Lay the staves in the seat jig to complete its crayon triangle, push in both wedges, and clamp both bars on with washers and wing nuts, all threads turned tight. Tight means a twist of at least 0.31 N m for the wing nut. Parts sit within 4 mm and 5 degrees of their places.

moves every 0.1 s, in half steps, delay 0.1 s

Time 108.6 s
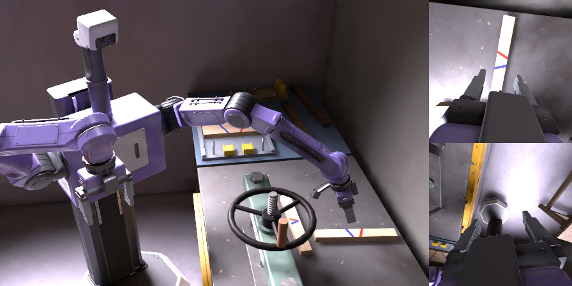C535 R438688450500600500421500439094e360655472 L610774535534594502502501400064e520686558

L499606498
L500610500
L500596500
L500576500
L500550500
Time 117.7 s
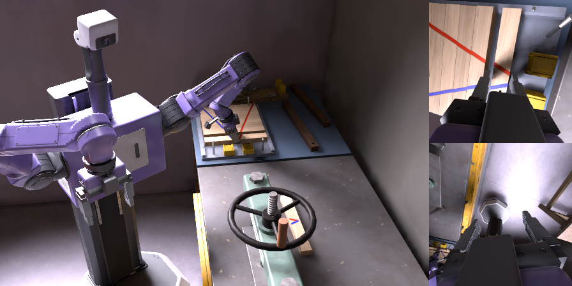C535 R438688449500600500421500439094e360655472 L521789678531591529512526404045e524675612

L501498532
L497500527
L497500516
hold
hold
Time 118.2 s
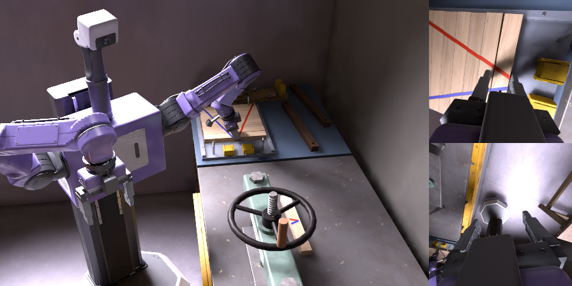C535 R438688450500600500421500439094e360655472 L522789684531590531512529405045e524677614

hold
L500496500
L501490497
L502478493
L503466486499498503500
L508454469498490505500
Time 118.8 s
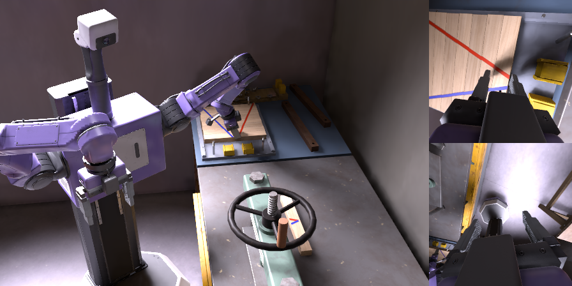C535 R438688450500600500421500439094e360655472 L522786683531590531512529405045e524675612

L515446449495482510500
L524454422493470515500
L532462403491464521500
L537472388487458522500
L540478378485456523500e491504356
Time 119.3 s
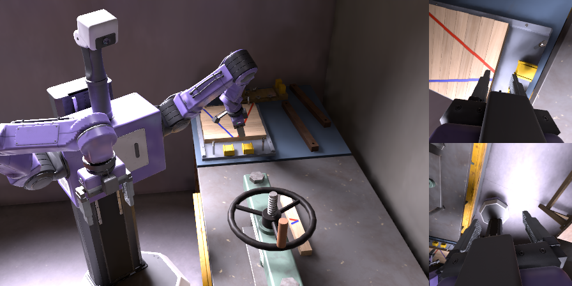C535 R438688450500600500421500439094e360655472 L527778668515594530527525407045e519665594

L541482371483454523519e500538340
L543486358480448527500e496554341
L543486343476444528500e482548366
L544484334474440527500e472528402
L547482329471438524500e469508435
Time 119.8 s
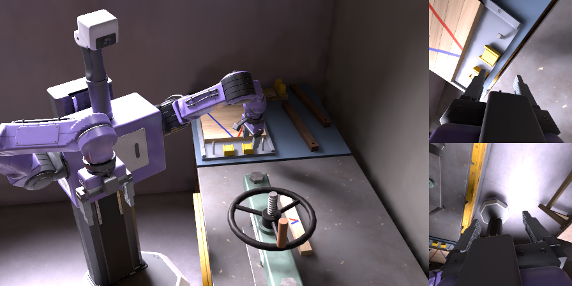C535 R438688449500600500421500439094e360655472 L536774639491598518555520419064e516672565

L550480327467438521500e472490466
L556480325466436517500e477480489
L560478324465436515500e481470507
L562478323464436512500e485468516
L563476322462436508500e485466523
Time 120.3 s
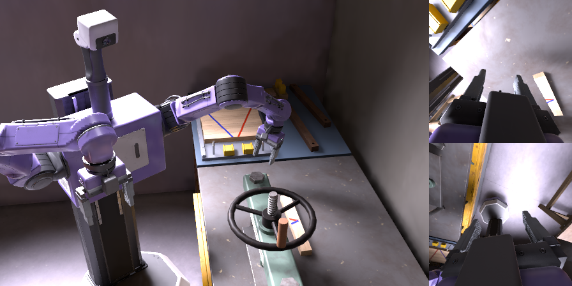C535 R438688450500600500421500439094e360655472 L546771608479597493581513442064e512670561

L564476324461436504500e488468524
L568476323460436502500e488470524
L570476324461434498500e486474518
L570480328462434495500e485478512
L567484336463438493500e486486503
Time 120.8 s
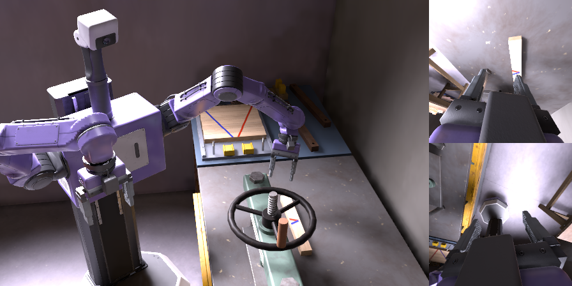C535 R438688450500600500421500439094e360655472 L560766570489590459599504485064e508663564

L559494360467446493500e493494498
L548506388474456493500
L535514427483470496500
L521518458490482495500
L510514481
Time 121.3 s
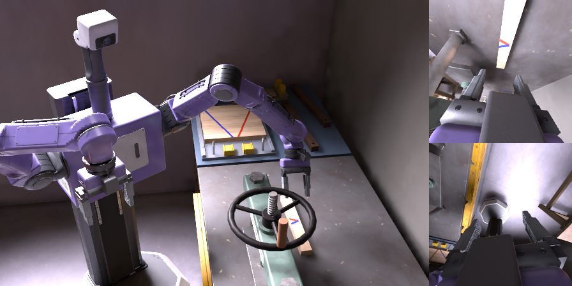C535 R438688449500600500421500439094e360655472 L569767550506583445599501512064e507663563

L504510492
hold
hold
hold
L501514502
L500530500
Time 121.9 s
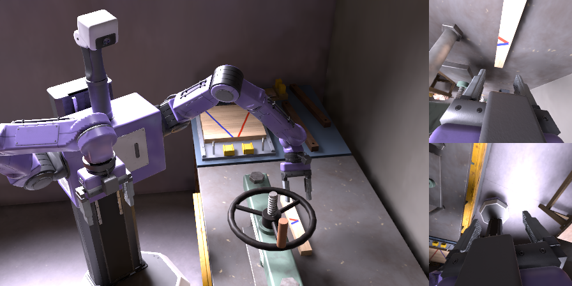C535 R438688450500600500421500439094e360655472 L570769548508582444599500514064e509664563

L500562500e531536497
L499586498498500501500e544554496
L499606498e552568495
L500610500e551572500
L500596500e543564501
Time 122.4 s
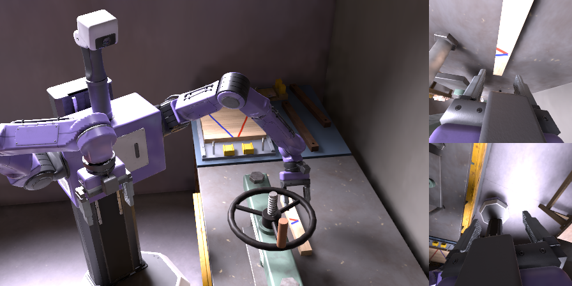C535 R438688450500600500421500439094e360655472 L570781548508582443599500514064e515671563

L500576500e533554503
L500548500
L498530501
hold
hold
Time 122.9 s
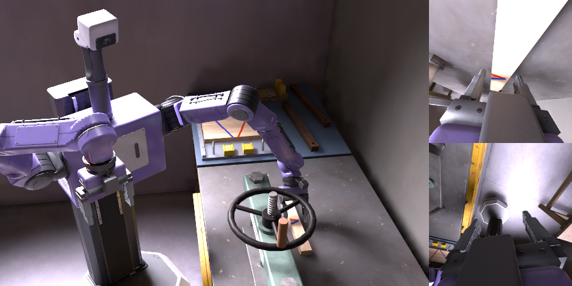C535 R438688450500600500421500439094e360655472 L570796548508582443599500514064e521682563

hold
L500500500500500500460
L500500500500500500460
L500500500500500500460
L500500500500500500490
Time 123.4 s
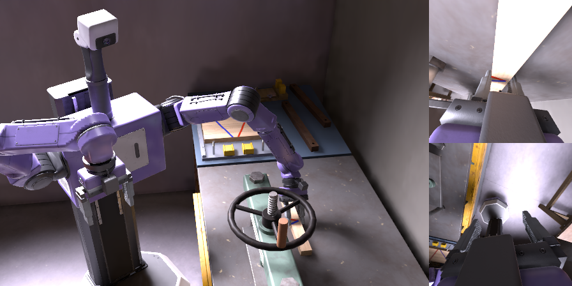C535 R438688450500600500421500439094e360655472 L570796548508582443599500514037e521682563

L500500500500500500490
L500500500500500500490
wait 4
L500496500
L500488500
L501470504
L500450511500504500500
L500430534500512500500e483458513
L502416561500520500500e488458526
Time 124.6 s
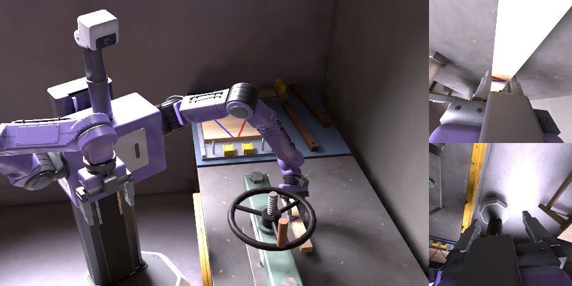C535 R438688450500600500421500439094e360655472 L570792549508582443599500513037e520679564

L506410596500530500500e497462544
L506412624500540500500e508470561
L503416644500546500500e517478573
L498420654501550502500e519486578
L492424659501550502500e520492580
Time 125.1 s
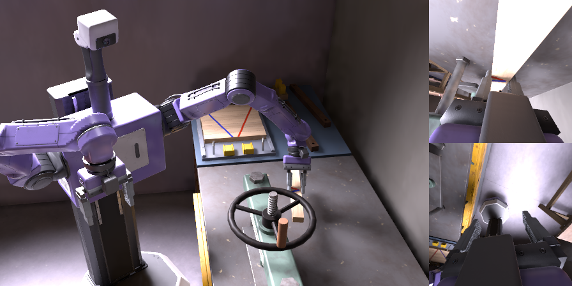C535 R438688450500600500421500439094e360655472 L571773573492582443599500486037e520671575

L482428663501552502500e518496581
L472434664500552500500e515500580
L462442666500554500500e514504576
L452452668500556500500e512508570
L443458667500558500500e511512564
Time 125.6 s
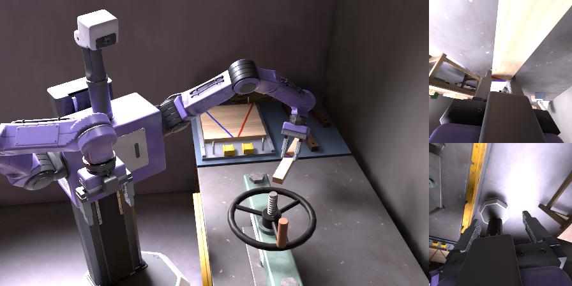C535 R438688450500600500421500439094e360655472 L565760605472582450587500452037e523670591

L430470667500560500500
L420480663500560500500
L408492659501560502500
L401502653501562502500e513524523
L391512648501562502500e515530511
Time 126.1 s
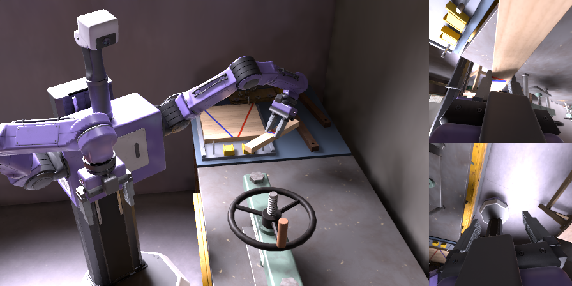C535 R438688450500600500421500439094e360655472 L550756637455582465561500421037e525673601

L385522642500562500500
L378532631502562499500
L379540620502560499500
L391546603503552501500
L413550582501542502500
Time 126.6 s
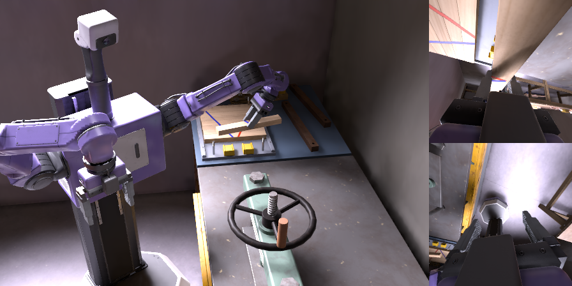C535 R438688450500600500421500439094e360655472 L529762661446582484528500404037e527678602

L441546554501528502500
L466538530e511524507
L484526515500508500500
L493514505
hold
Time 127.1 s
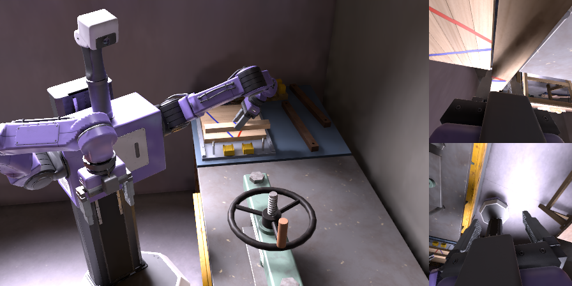C535 R438688450500600500421500439094e360655472 L519770670443582493512500401037e529683604

L500502500
hold
hold
hold
L500514500
L498530501
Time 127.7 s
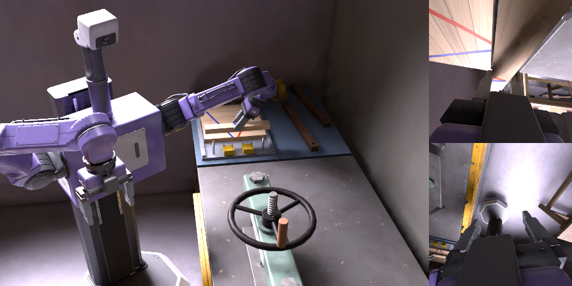C535 R438688450500600500421500439094e360655472 L519771670443582493512500401037e530684604

L498550501
L499562503
L501558502
L501544502
L500528500502500499500
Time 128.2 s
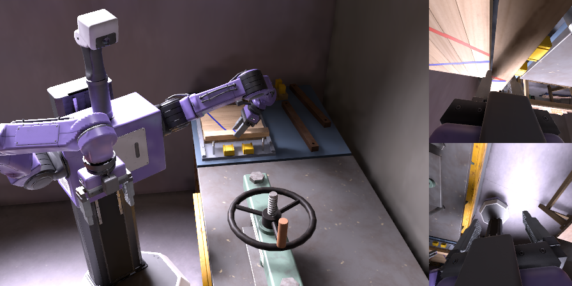C535 R438688450500600500421500439094e360655472 L519782671443582493512500401037e531689608

hold
L500506500
hold
L500500500
hold
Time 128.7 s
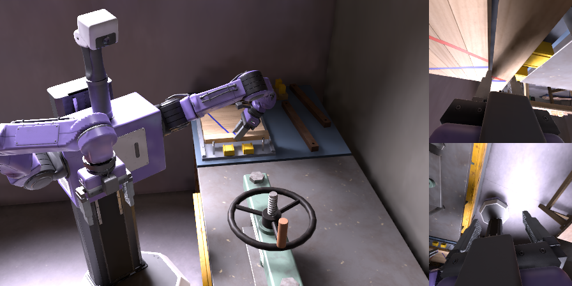C535 R438688450500600500421500439094e360655472 L519784671443582494512500401037e531690609

hold
L499502498
L499508498
L499518498
L500524500498500501500
L500530500
L500532500
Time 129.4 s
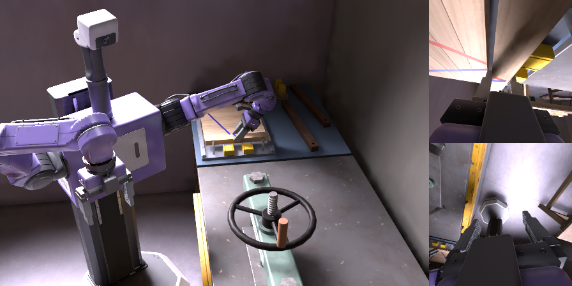C535 R438688450500600500421500439094e360655472 L519787670443582493512500401037e531691611

L499528498
L500520500500500500510
L497512499500500500504
hold
L499504503
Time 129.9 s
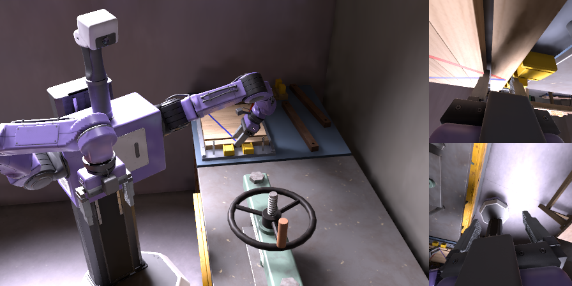C535 R438688449500600500421500439094e360655472 L519792670443582493512500401041e531693612

hold
L500496500
L501492497
L500488496506500500500
L500484496513500501500
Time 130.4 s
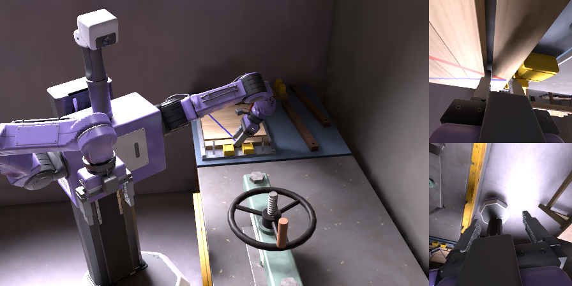C535 R438688450500600500421500439094e360655472 L519791670443582493512500401041e531693612

L499484496527500503500
L500486496537500503500
L499490498540500504500
L499494503536500506500
L499496513525500503500
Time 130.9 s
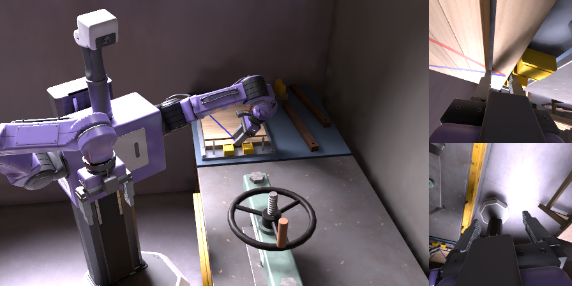C535 R438688449500600500421500439094e360655472 L519789669441580509512520403041e533692600

L497498520514500503500
L498498522
L497500520
hold
hold
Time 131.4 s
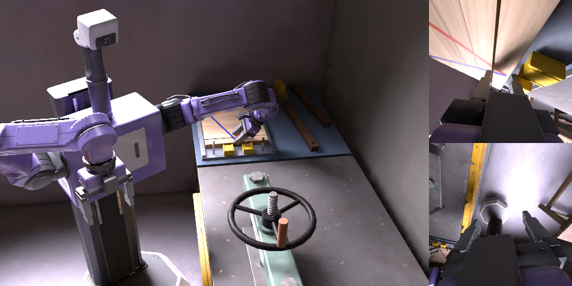C535 R438688450500600500421500439094e360655472 L519788673440578516511528405041e533694600

hold
hold
hold
L500496500
L501490497
L502474495
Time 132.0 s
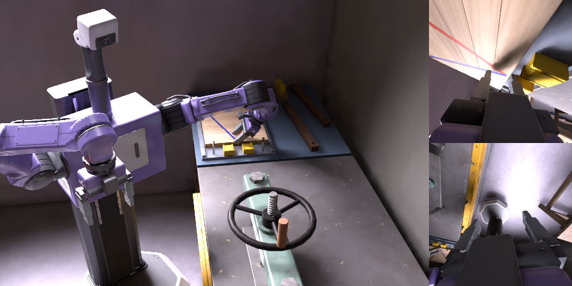C535 R438688450500600500421500439094e360655472 L519788673440578516511528405041e533694600

L502456493
L507434495499504498500e492470469
L518420497499510496500
L548414497496526489500
L581422493494542483500
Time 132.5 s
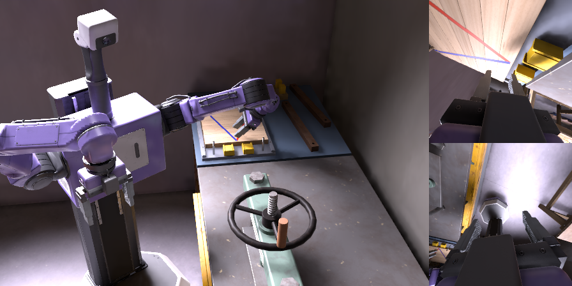C535 R438688450500600500421500439094e360655472 L521776672443580519507528404041e532688594

L620440485488564475500
L649462476484580470514
L670478468477592468500
L680486462471598468500e474446516
L683488457464600473500
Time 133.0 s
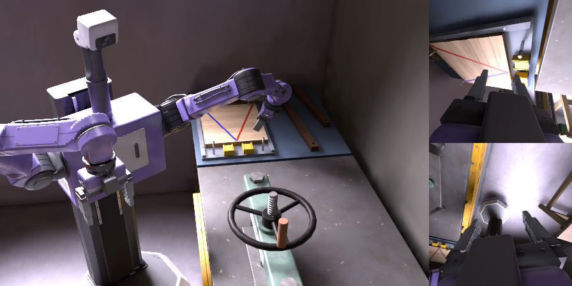C535 R438688449500600500421500439094e360655472 L550767668473591531461519410055e526675590

L682490455462602478500
L680492451458604484500
L674496452458604490500
L660506453460596496500
L636518459464584501500
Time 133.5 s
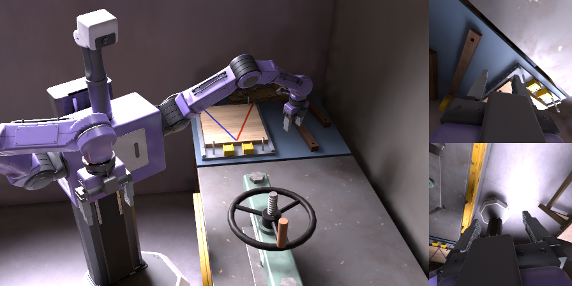C535 R438688450500600500421500439094e360655472 L585766658499599512411505454055e525675607

L596528472475560501500
L558530484483538500500
L526522495
L507512497496508500500
hold
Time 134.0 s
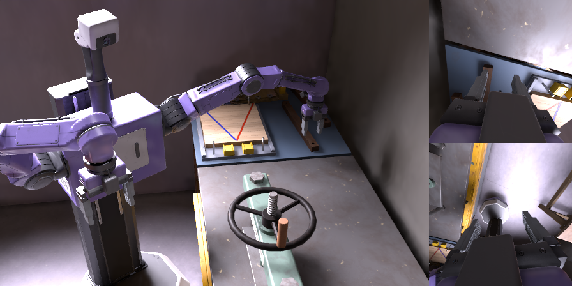C535 R438688450500600500421500439094e360655472 L598770655500600500402500480055e528688618

hold
hold
B500500499
L500500500 B500500493
B500500480
R497500499 L501498497 B500500464
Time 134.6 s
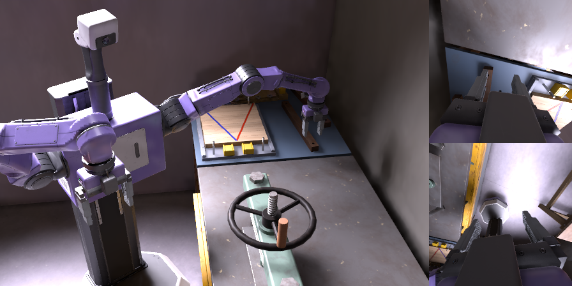C535 R436688449500600500420500441094e358655473 L600771651500600499401500483055e529689616

L500498496 B500500449
L500498494 B500500438
R495500498 B500500430
B500500425
L499498498 B500500423
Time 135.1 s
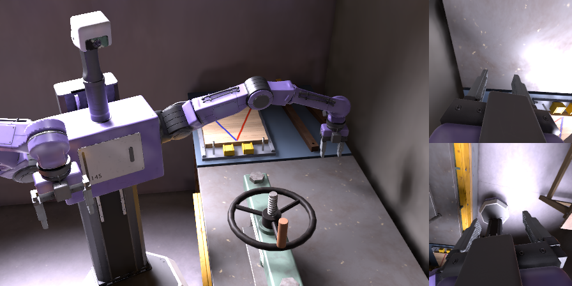C535 R408688445500600500408500460094e338655485 L613771605500600500400500505055e536689587

B500500423
B500500427
B500500433
L501500502 B500500443
B500500455
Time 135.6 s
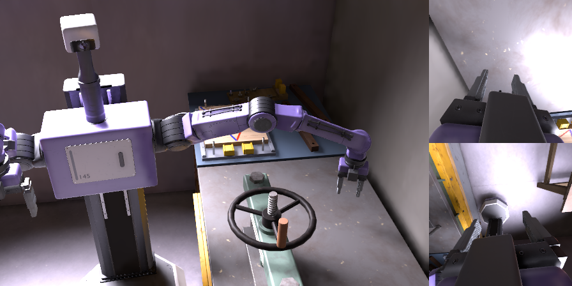C535 R376688447500600500401500484094e318655504 L614770551500600500404500530055e535689553

R503500501 L501502504 B500500470
L501502504 B500500485
R504500500 L502502506 B497500496
L502500506 B491500501
B483500501
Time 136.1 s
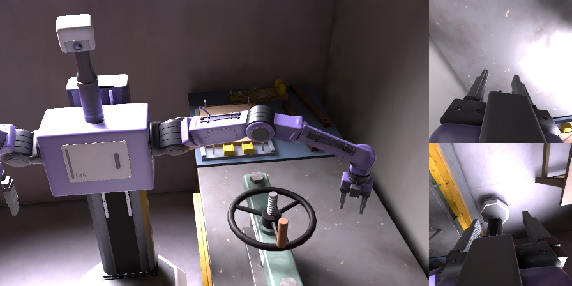C535 R369689450500600500401500489094e315655511 L613771541500600500406500535055e534689548

B474500500
B466500500
B458500500
B451500500
B444500499
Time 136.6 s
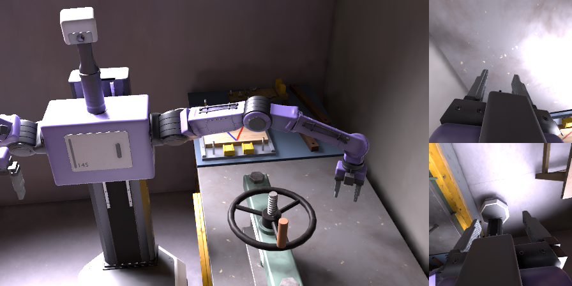C535 R367689468500600500401500489094e313655529 L611771560500600500406500535055e532689566

B439500499
B434500499
B431500499
B428500499
B426500500
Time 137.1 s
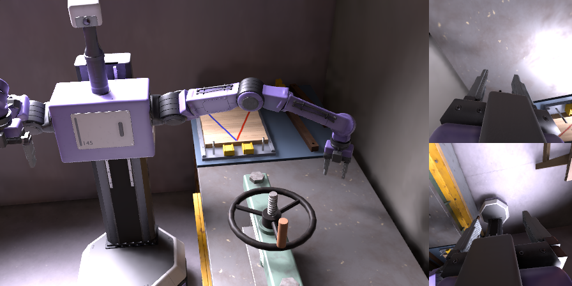C535 R364688499500600500401500490094e310655555 L608771589500600500406500535055e529689592

B424500500
B425500499
B426500499
B428500499
B431500500
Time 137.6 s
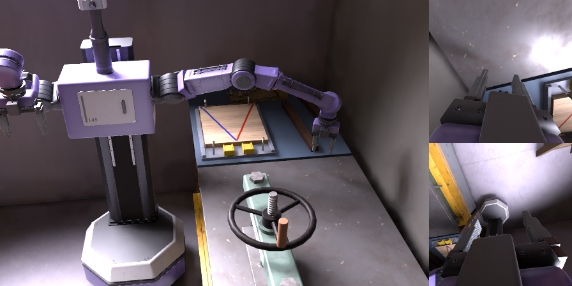C535 R359688541500600500401500490094e305655601 L603771631500600500406500535055e524689637

B436500500
B441500500
B447500499
B453500499
B460500499
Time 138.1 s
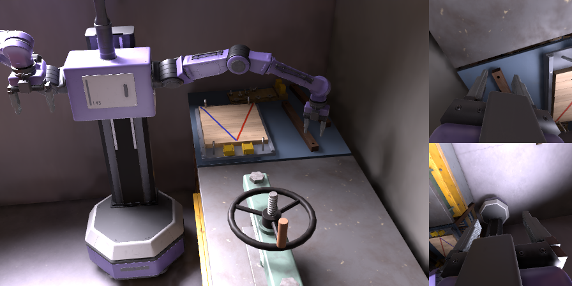C535 R356688568500600500401500490094e302655626 L601771658500600500406500535055e522689662

B467500500
B476500500
B485500500
B493500501
B498500507
